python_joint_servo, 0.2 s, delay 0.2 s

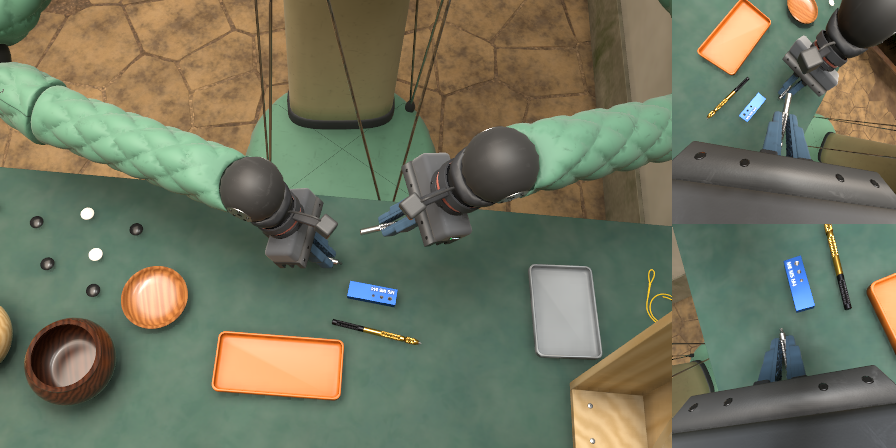R joints 28 45 -59 123 -128 66 -12, 555 -62 803, 13 48 -87, 97 -26 0, 8. L joints 39 40 -54 126 -108 79 -5, 569 26 952, -4 -53 -84, -95 -23 19, 8. Torso joints 764. Camera 987 -82 1840, -43 3 -90, 3 100 2
right.servo_j([0.485, 0.778, -1.027, 2.148, -2.232, 1.154, -0.211])
right.gripper.move(0.008)
left.servo_j([0.683, 0.704, -0.943, 2.193, -1.884, 1.381, -0.087])
left.gripper.move(0.008)
torso.move(0.764)

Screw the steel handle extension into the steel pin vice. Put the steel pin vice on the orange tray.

right.servo_j([0.502, 0.832, -1.016, 2.260, -2.368, 1.081, -0.299])
right.gripper.move(0.000)
left.servo_j([0.694, 0.697, -0.926, 2.205, -1.868, 1.396, -0.013])
left.gripper.move(0.000)
